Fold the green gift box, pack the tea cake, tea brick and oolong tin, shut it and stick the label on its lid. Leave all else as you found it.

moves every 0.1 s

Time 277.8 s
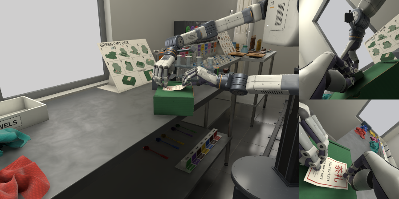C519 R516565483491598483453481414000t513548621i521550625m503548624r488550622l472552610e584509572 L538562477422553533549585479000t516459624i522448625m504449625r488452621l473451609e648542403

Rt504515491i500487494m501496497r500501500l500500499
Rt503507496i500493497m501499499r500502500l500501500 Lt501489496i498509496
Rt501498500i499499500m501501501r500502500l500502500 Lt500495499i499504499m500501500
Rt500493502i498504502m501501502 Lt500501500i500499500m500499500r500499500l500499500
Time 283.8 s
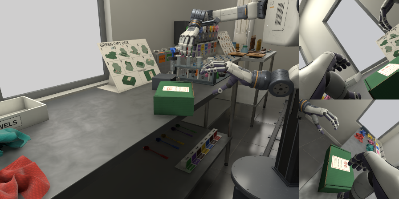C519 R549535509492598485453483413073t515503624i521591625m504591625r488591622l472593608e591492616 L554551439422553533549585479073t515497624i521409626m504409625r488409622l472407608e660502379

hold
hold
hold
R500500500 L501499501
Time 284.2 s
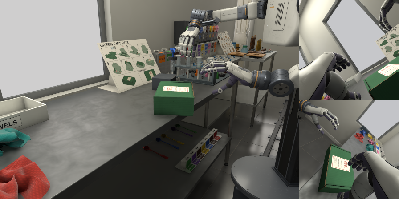C519 R549535509492598485453483413073t515503624i521591625m504591625r488591622l472593608e591492616 L554551439422553533549585479073t515497624i521409626m504409625r488409622l472407608e660502379

hold
hold
hold
hold
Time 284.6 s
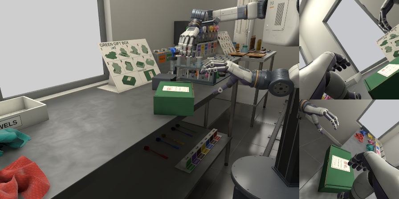C519 R549535509492598485453483413073t515503624i521591625m504591625r488591622l472593608e591492616 L555550440422553533549585479073t515497624i521409626m504409625r488409622l472407608e660502379

hold
hold
hold
hold
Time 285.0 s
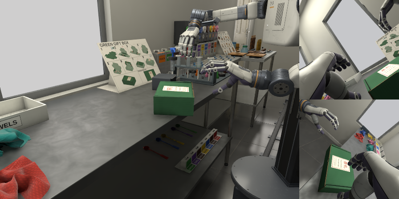C519 R549535509492598485453483413073t515503624i521591625m504591625r488591622l472593608e591492616 L555550440422553533549585479073t515497624i521409626m504409625r488409622l472407608e660502379

done
